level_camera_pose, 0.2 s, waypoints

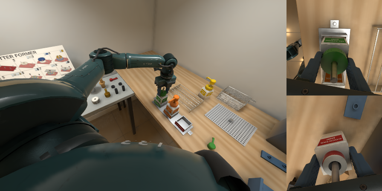R 717 461 -60, 0 100 0, 35 0 94, 56. L 125 430 431, 0 100 -1, 93 0 37, 46. Base. Camera 541, 0 73 69, 100 0 0
R679615235500600500535500594056 L531608358500600499593500537046 B500500500

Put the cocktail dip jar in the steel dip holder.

R674606239500600501531499595053 L531608358500600499600500495040
